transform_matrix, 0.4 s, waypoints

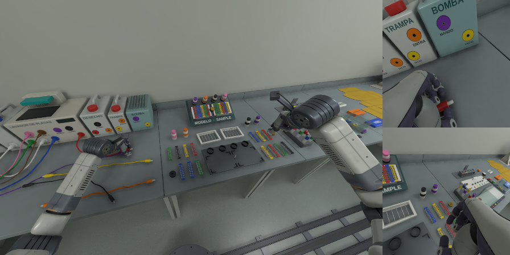R 531 -342 196, 19 21 -96, 74 -67 0, 13, tips 17 28 106, 17 66 108, 6 44 74, -10 40 66, -22 39 60. L 573 342 -2, 11 -27 -96, -93 -37 0, 12, tips 17 -28 106, 17 -67 108, 6 -43 74, -10 -40 66, -21 -39 60. Base. Head 0 43. Camera 133 0 580, 73 0 -68, 0 -100 0
right matrix: 0.641 0.744 0.189 0.531 0.713 -0.668 0.215 -0.342 0.286 -0.003 -0.958 0.196; gripper: 0.013; thumb: 0.017 0.028 0.106; index: 0.017 0.066 0.108; middle: 0.006 0.044 0.074; ring: -0.010 0.040 0.066; little: -0.022 0.039 0.060
left matrix: 0.358 -0.927 0.110 0.573 -0.887 -0.374 -0.272 0.342 0.293 0.000 -0.956 -0.002; gripper: 0.012; thumb: 0.017 -0.028 0.106; index: 0.017 -0.067 0.108; middle: 0.006 -0.043 0.074; ring: -0.010 -0.040 0.066; little: -0.021 -0.039 0.060
base: 0.000 0.000 0.000
head: 0.000 0.750

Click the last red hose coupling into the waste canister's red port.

right matrix: 0.641 0.744 0.189 0.531 0.713 -0.668 0.214 -0.342 0.286 -0.003 -0.958 0.196; thumb: 0.017 0.027 0.106; index: 0.017 0.066 0.107; little: -0.021 0.039 0.060
left matrix: 0.358 -0.927 0.110 0.566 -0.886 -0.374 -0.272 0.360 0.294 0.000 -0.956 -0.002; gripper: 0.013; thumb: 0.017 -0.027 0.106; middle: 0.006 -0.044 0.073
